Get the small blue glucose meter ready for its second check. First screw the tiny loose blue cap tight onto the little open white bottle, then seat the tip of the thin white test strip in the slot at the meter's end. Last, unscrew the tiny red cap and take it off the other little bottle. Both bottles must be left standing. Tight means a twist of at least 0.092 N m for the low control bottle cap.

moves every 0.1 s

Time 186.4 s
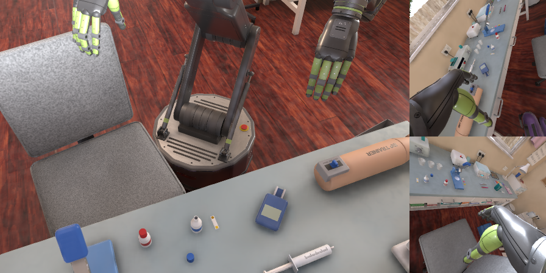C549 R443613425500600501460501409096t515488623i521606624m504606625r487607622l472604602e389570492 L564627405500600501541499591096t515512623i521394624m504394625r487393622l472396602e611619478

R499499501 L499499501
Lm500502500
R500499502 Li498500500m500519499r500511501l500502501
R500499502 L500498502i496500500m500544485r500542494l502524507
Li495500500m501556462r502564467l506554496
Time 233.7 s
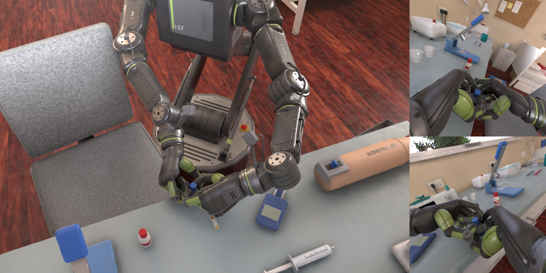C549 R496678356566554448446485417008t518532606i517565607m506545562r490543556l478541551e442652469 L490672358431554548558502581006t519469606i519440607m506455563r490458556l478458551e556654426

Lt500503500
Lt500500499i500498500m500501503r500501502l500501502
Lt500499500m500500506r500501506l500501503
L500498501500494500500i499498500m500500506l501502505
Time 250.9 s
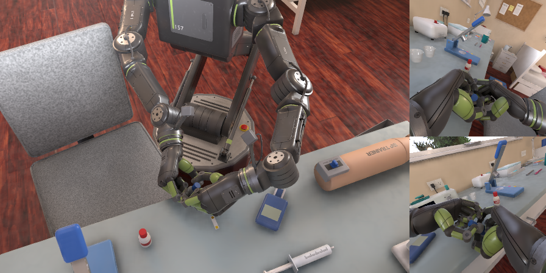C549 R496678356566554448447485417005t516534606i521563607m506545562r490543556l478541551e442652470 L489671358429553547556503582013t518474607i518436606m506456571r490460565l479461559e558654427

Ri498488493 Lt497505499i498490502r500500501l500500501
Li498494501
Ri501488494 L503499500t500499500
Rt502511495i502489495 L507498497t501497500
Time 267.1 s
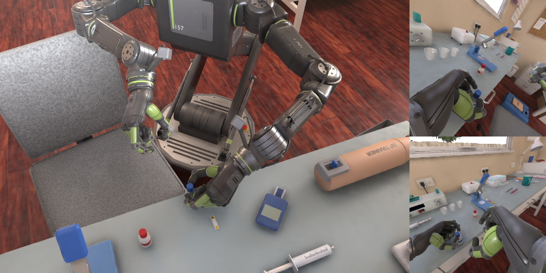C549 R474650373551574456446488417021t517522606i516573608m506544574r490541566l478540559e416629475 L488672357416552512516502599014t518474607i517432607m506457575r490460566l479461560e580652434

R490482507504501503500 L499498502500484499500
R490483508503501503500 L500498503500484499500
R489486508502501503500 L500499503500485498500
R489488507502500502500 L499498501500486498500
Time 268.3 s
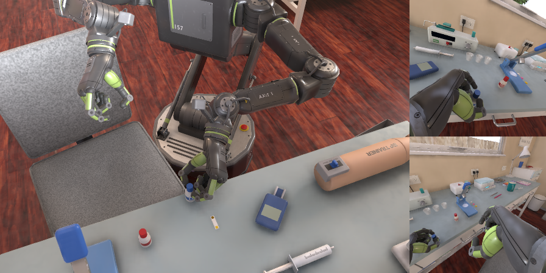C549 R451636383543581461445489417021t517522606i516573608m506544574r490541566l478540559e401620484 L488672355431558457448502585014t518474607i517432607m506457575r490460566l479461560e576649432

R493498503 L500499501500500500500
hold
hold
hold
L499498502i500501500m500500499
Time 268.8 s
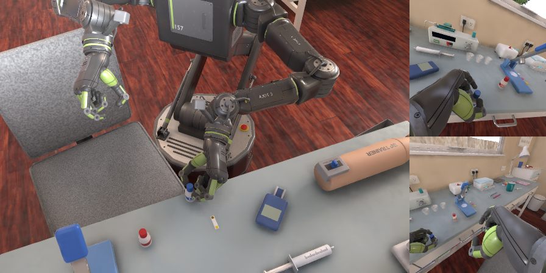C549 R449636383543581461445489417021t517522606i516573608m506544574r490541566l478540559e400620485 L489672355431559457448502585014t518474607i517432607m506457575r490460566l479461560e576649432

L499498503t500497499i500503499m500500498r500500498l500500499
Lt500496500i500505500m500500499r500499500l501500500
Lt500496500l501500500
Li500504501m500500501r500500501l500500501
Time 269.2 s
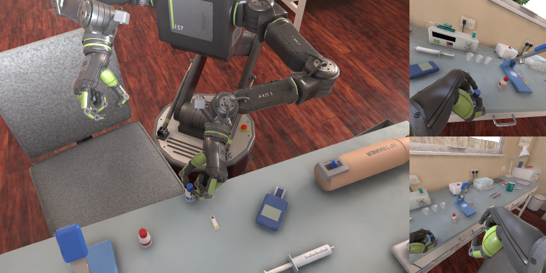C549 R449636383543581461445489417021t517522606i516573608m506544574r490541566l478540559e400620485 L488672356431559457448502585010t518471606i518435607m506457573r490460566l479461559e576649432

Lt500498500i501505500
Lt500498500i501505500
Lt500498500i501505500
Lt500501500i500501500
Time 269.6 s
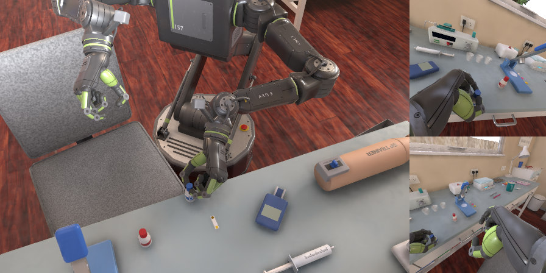C549 R449636383543581461445489417021t517522606i516573608m506544574r490541566l478540559e400620485 L488672356431559457448502585005t518468607i518440608m506457574r490460566l479461560e576649432

Lt500499498i500502498m500500499r500500499l500500499
Lt500496498i500504497m500500497r500500497l501500497
Lt501494497i501505497
Lm500500497r500500497l501499497
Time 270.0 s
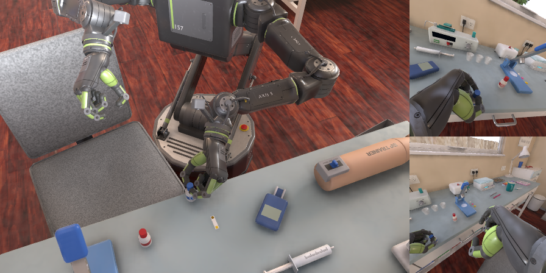C549 R449636383543581461445489417021t517522606i516573608m506544574r490541566l478540559e400620485 L488672356431559457448502585004t517468606i518441607m506457572r490460565l479461558e576649432

Lt501495498i501506498m500500497r500500497l501500497
Lm500500497
Lm500500497r500500497l500500498
Lm500500497r500500497l500500498
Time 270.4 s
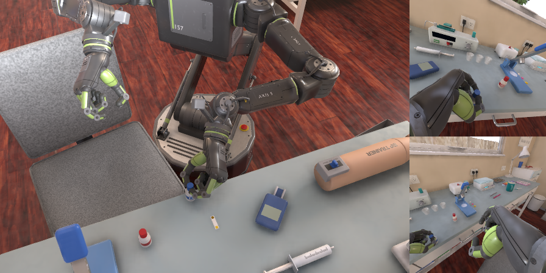C549 R449636383543581461445489417021t517522606i516573608m506544574r490541566l478540559e400620485 L488672356431559457448502585003t518466606i518441608m506457568r490460561l479461555e576649432

L500497500
L501491494m500500497r500499497l500499498
L501485486
L502488473e488492494
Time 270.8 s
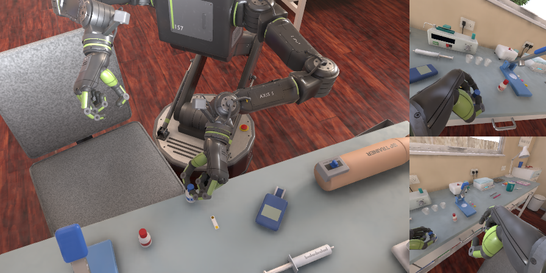C549 R449636383543581461445489417021t517522606i516573608m506544574r490541566l478540559e400620485 L489669352431558457448502585002t518466606i518441608m506457565r490459558l479460552e575647432

L503495463t500496498m500499498r500499499l500499499e484494493
L504498459e480496492
L504499460500500500500
L504499464m500499500r499499499l500499499
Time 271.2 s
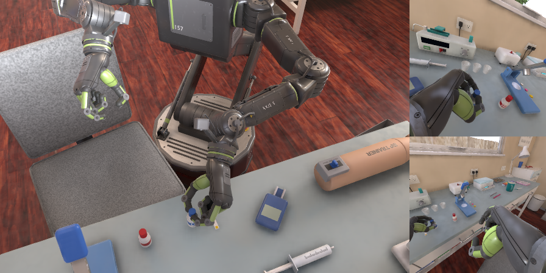C549 R449636383543581461445489417021t517522606i516573608m506544574r490541566l478540559e400620485 L490668335431559457448502586003t518466606i518441608m506456563r490459557l478459551e567645428

L503501472
L502505482
L501509491
L500506498
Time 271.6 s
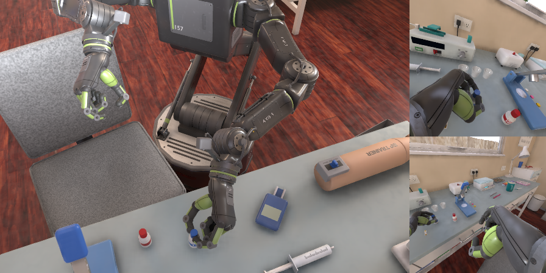C549 R449636383543581461445489417021t517522606i516573608m506544574r490541566l478540559e400620485 L491670326431559457449502586003t518466606i518441608m506455563r490458556l478458551e561646427

hold
hold
hold
L500500501
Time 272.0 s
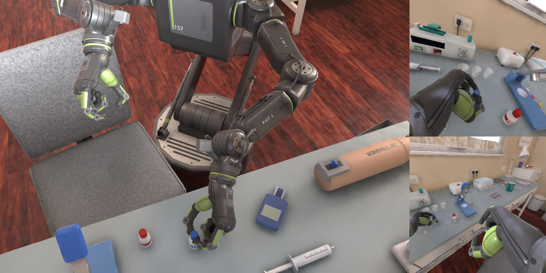C549 R449636383543581461445489417021t517522606i516573608m506544574r490541566l478540559e400620485 L491671326431559457448502586003t518466606i518441608m506455563r490458556l478458551e561647427

L500501501t500497499i501505498r500499500
L499500501t500499499i500502499
L499499501t500501500i500499500r500501500
Lt500504501i500497500r500501500
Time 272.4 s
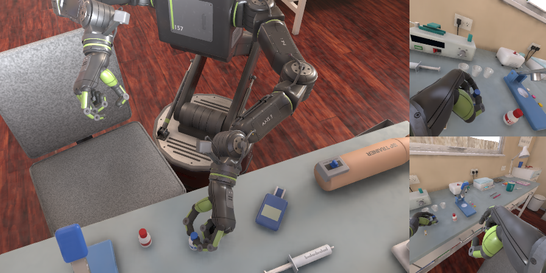C549 R449636383543581461445489417021t517522606i516573608m506544574r490541566l478540559e400620485 L491672325431558457448502586005t518467606i518440608m506455563r490458556l478458551e560647427

Lt500506501i500495499
Lt499508500i499492499m500501505r500501504l501502504
Lt499504500i499494500m500500506l500501503
Lm500500506r500501507l501502506
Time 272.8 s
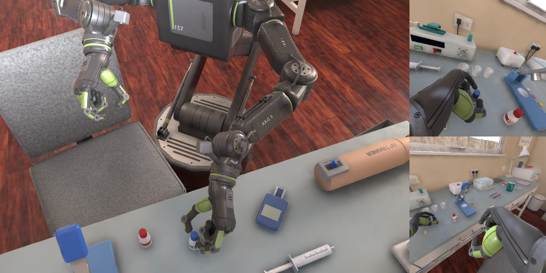C549 R449636383543581461445489417021t517522606i516573608m506544574r490541566l478540559e400620485 L491672325431559457448502586016t517474606i517432608m506455568r490459560l478459554e560647427

Lm500500506l500501503
Lm500501505r500500504l500500503
Lm500501504r500500502l500500502
Lr500500502
Lr500500502
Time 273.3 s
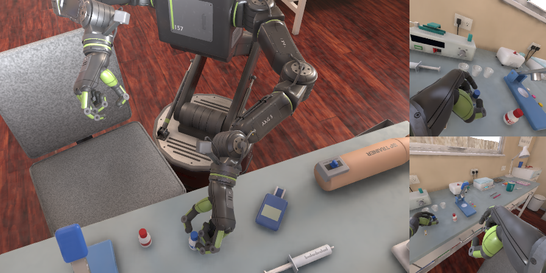C549 R449636383543581461445489417021t517522606i516573608m506544574r490541566l478540559e400620485 L491672325431559457448502586015t517474606i517432608m506456574r490460565l478460558e560647427

L501497502l501500501
L507491506500501499500
L513485510499504497500
R500498502 L514485511498512491500l500501501
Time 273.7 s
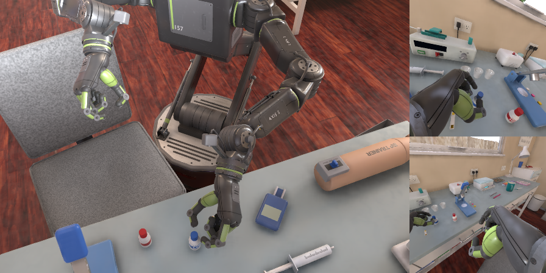C549 R449636383543581461445489417021t517522606i516573608m506544574r490541566l478540559e400620485 L494669327431560458450503587015t517474606i517432608m506456574r490460566l479460559e565646428

L512490510498520484500
L510493508498523481500
L508496508497524481500t500496500i500504500
L506497508497524481500t500497499i500503499r500500499
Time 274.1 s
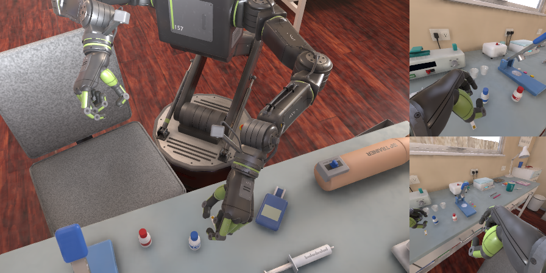C549 R449636383543581461445489417021t517522606i516573608m506544574r490541566l478540559e400620485 L499667331438576478483515597014t517473606i517433608m506456574r490460566l478461560e569641429

L506497508497524481500t500496500i500504500r501500500
L504497508497525481500t500499499i500502499r500500499
L504499508497525481500t500499500i500501500r500500501
L503500508496525481500i500502499r499500500
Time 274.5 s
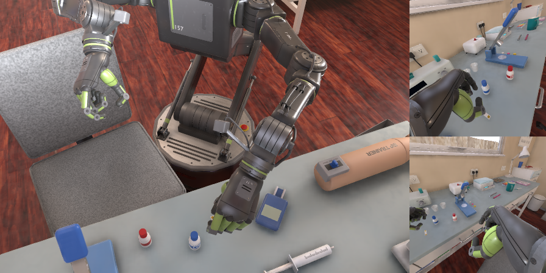C549 R449636383543581461445489417021t517522606i516573608m506544574r490541566l478540559e400620485 L503667335460591495529517594009t517470606i518436607m506456574r490460566l478461560e565640428

L504501508495524482500i500501501
L503502508494524482500t500499500i500502500r500500499
L502504507492525483500t500500501i500500501r501500500
L501508505490525485500
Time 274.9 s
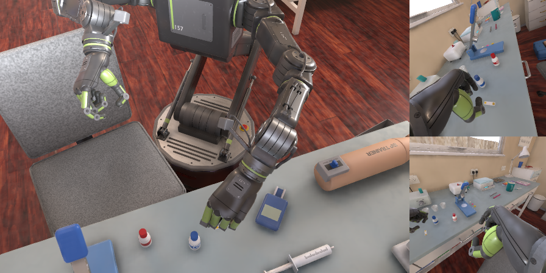C549 R449636383543581461445489417021t517522606i516573608m506544574r490541566l478540559e400620485 L505669338483598496565514575008t517470606i518437608m506456574r490460566l478461560e557638426

L500512504489524487500
L499514504489522490500e493503498
L499515503491518492500r499500500
L500516502494511495500
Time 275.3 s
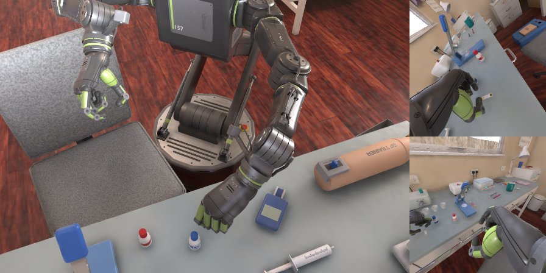C549 R449636383543581461445489417021t517522606i516573608m506544574r490541566l478540559e400620485 L505676338494599486585512550008t517470607i518437608m506456574r490460566l479461560e554639425

L499514502t500500499
L500507501499501500500
hold
L500499502
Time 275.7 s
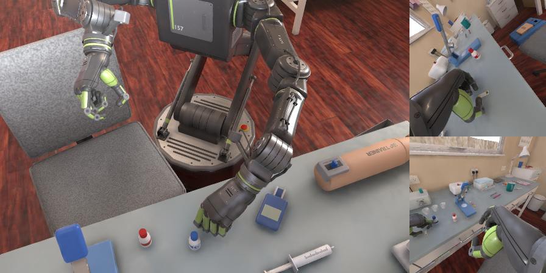C549 R449636383543581461445489417021t517522606i516573608m506544574r490541566l478540559e400620485 L505679338494599485587513548008t517470606i518437608m506456574r490460566l478461560e554642425

hold
hold
L499501501
L499504501
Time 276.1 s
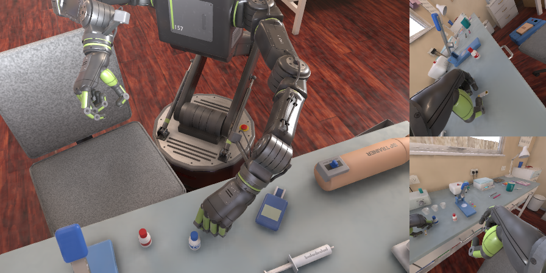C549 R449636383543581461445489417021t517522606i516573608m506544574r490541566l478540559e400620485 L505680338494599485587513548008t517470606i518437608m506456574r490460566l478461560e554642425

L499505501
L500503501
L500502501
L500501501
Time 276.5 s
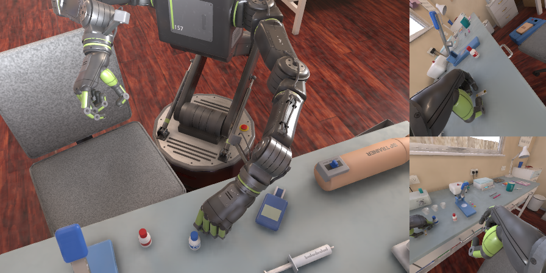C549 R449636383543581461445489417021t517522606i516573608m506544574r490541566l478540559e400620485 L505682338494599485587513548008t517470606i518437608m506456574r490460566l478461560e554643425

hold
Lt501500501
hold
Lt500496501i500506499
L499501502500501500500t500496501
Li501506500
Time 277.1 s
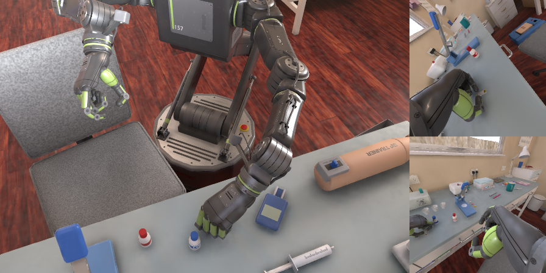C549 R449636383543581461445489417021t517522606i516573608m506544574r490541566l478540559e400620485 L505682338494599485587513548003t517467606i518440608m506456574r490460566l478461560e553643425

Lt500498501i501505500
L499501501i501505500
Lt500503501i500505500
Lt500502500i500501499
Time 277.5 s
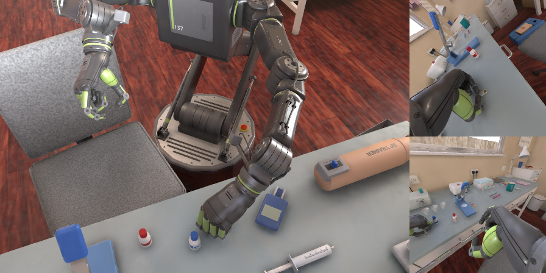C549 R449636383543581461445489417021t517522606i516573608m506544574r490541566l478540559e400620485 L505682338494599485587513548000t517466606i519446608m506456574r490460566l478461560e553643425

Lt500499499i500502498m500500499r500500499l500499499
Lt501497499m500500497r500500497l501500497
Li501503498l501499497
Lm500500497r500500497
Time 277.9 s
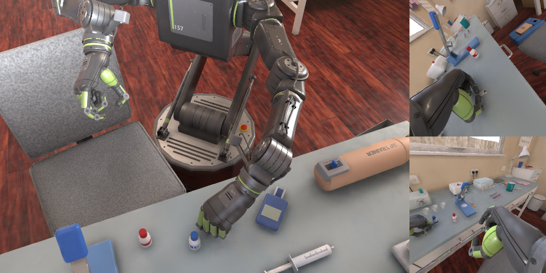C549 R449636383543581461445489417021t517522606i516573608m506544574r490541566l478540559e400620485 L505682338494599485587513548000t518465606i519446607m506456572r490460564l479461557e553643425

Lt500497499i500503499m500500497r500500497l501500498
Lm500500497l500500498
Lt500498500i500502501m500500497r500500497l500500498
Lm500500497l500500498
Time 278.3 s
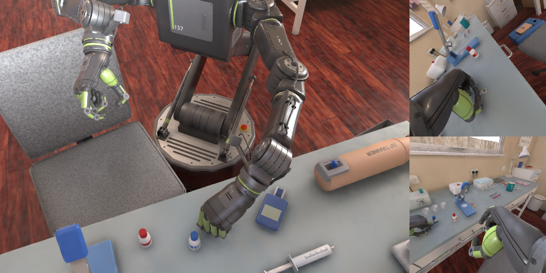C549 R449636383543581461445489417021t517522606i516573608m506544574r490541566l478540559e400620485 L505682338494599485587513548000t518463605i520450605m506456568r490460560l479460555e553643425

L500498502t500498500m500500497r500499498l500499498
L500495502t500497499i500501500r500499498
L500492503i500502500m500499498
L500489503t500497499r500499499l500499499
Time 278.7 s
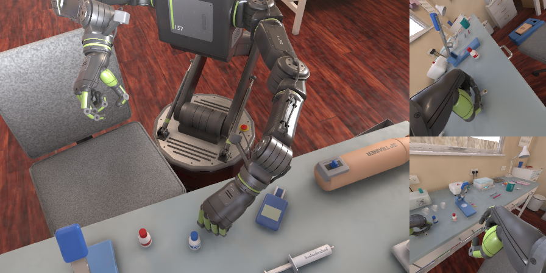C549 R449636383543581461445489417021t517522606i516573608m506544574r490541566l478540559e400620485 L505680338494599485587513548000t518462605i520450606m506456565r490459558l478459553e553643425

L501488503r500499499
L500488503t500496499i500503499r500499499
L500490503r500499499
hold
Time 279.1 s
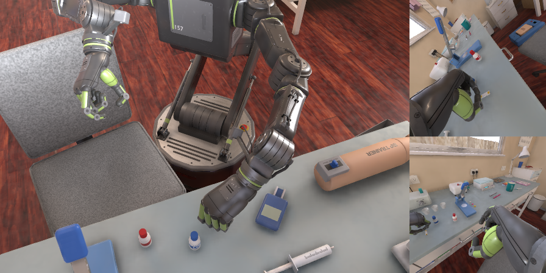C549 R449636383543581461445489417021t517522606i516573608m506544574r490541566l478540559e400620485 L506677338494599485587513548000t517461606i519450607m506455564r490458557l478459552e554641425

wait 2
Lt501498499i500500499m500500502r500500501l501501501
Lt500503500i499493500m500502504r500501504l500500503
Lt500508501i498487501m500501508r500502507l500501504
Lt500509501i498487501m500500504
